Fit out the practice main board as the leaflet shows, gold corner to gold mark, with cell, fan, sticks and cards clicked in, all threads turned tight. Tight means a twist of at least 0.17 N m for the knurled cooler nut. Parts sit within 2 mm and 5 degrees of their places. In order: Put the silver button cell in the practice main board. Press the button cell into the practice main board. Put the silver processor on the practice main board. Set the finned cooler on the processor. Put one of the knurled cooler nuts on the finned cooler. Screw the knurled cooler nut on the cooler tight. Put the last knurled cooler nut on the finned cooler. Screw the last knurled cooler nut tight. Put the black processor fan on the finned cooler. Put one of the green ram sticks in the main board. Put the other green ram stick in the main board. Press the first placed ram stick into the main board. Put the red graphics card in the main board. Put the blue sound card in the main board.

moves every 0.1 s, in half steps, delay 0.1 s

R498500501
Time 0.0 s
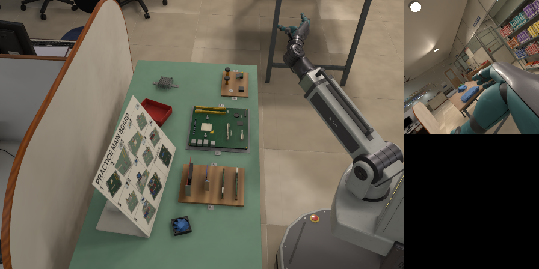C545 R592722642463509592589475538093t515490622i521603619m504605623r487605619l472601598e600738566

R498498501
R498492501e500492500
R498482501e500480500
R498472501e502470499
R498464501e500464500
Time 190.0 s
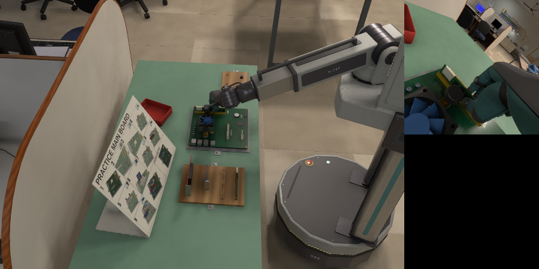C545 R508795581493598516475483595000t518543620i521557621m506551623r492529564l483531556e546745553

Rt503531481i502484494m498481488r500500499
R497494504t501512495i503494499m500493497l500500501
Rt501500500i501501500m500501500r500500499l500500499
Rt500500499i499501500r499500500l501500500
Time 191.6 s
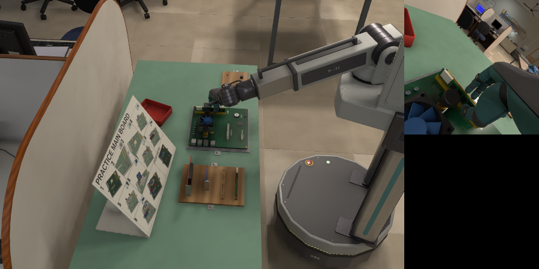C545 R508791581493598516475483595019t515531622i524567623m506564623r492531575l482532568e546743553

R507456462499484510500i500497500l500501502
R514464433498474522500r500500501
R518474411497464533500
R523482399498460538500
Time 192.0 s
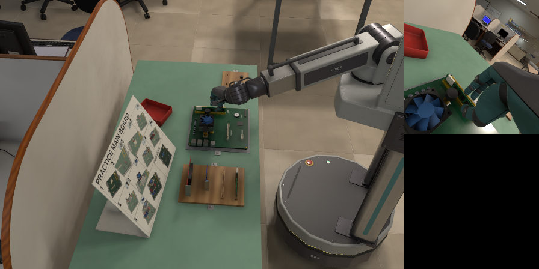C545 R510783570479597513463479591017t515531622i524564623m506564623r491531578l481532570e555736549

R523486399497460536500
R524490396497460533500
R522494393497462529500
R521496391497462520500
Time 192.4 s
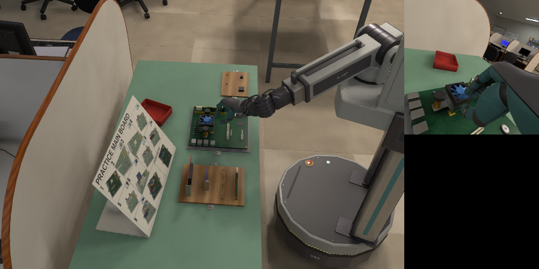C545 R514780547453588503445469577017t515531622i524563623m506564623r491531578l481532570e575739539

R521496391499462512500
R521498391504462503500
R519500392506464494500
R516502391509464484500
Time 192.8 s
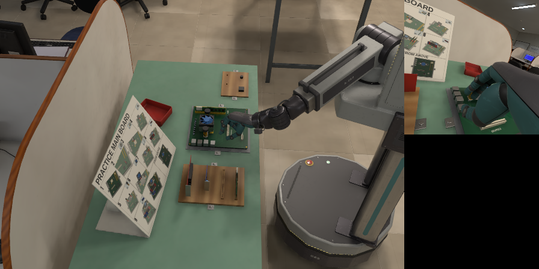C545 R519779523449585491428464560017t515531622i524563623m506564623r491531578l481532570e586741529

R516504391514464476500
R516508391520462469500
R516512396522462465500
R514520399521462464500
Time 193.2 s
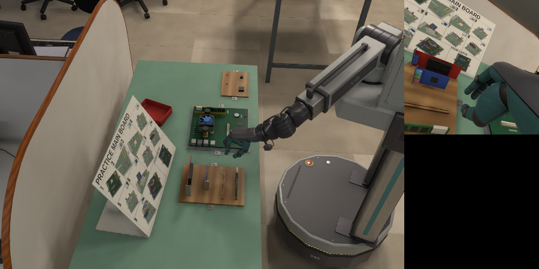C545 R524780499468594491410472534017t515531622i524563623m506564623r491531578l481532570e586737516

R512528409520464466500
R509534436514470476500
R506534465507480487500
R503522485
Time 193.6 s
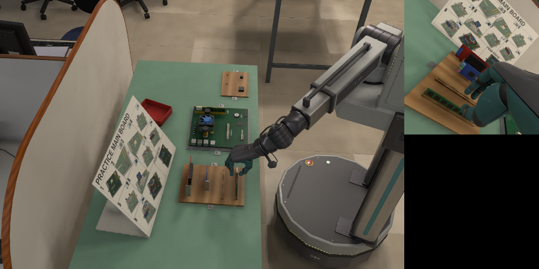C545 R528787483488599499401488510017t515531622i524563623m506564623r491531578l481532570e580735502

hold
R499500503499500498500
R497500504
hold
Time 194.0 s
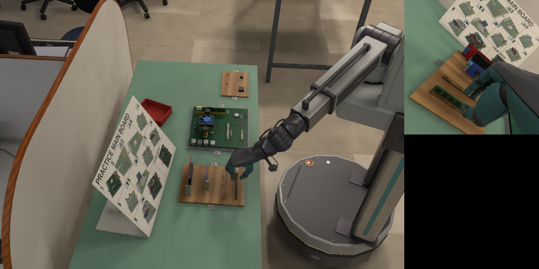C545 R528789481490599500401490507017t515531622i524563623m506564623r491531578l481532570e580737501

hold
hold
R498510501
R496520502501500497500
R496522502
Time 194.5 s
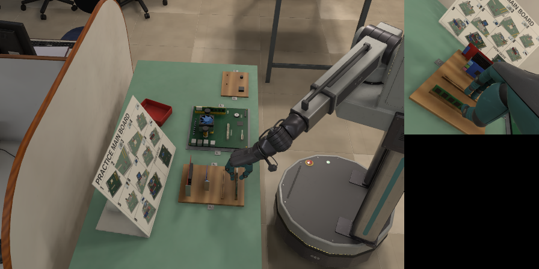C545 R528790481490599499401490507017t515531622i524563623m506564623r491531578l481532570e579738501

R499522503
R499522503
R499520503
R499512503
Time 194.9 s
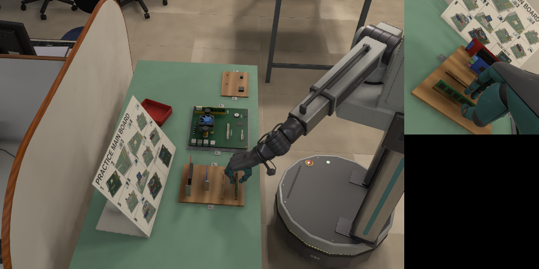C545 R528795481491600500401491507017t515531622i524563623m506564623r491531578l481532570e578742500

hold
hold
hold
Rt500504500i500498500m500497500
Rt500505500i500496500m500496501
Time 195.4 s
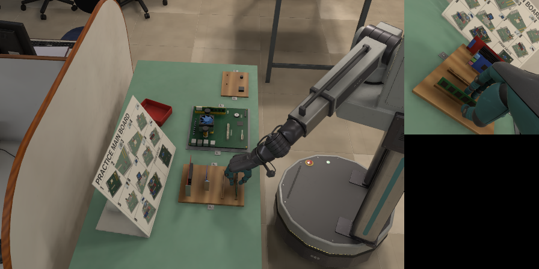C545 R528796481491600500401491507017t515531622i524563623m506564623r491531578l481532570e578743500

Rt500505500
Rt500505500i500496499m500495500
Rt500505500i500495499m500494500
Rt500505500m500494500
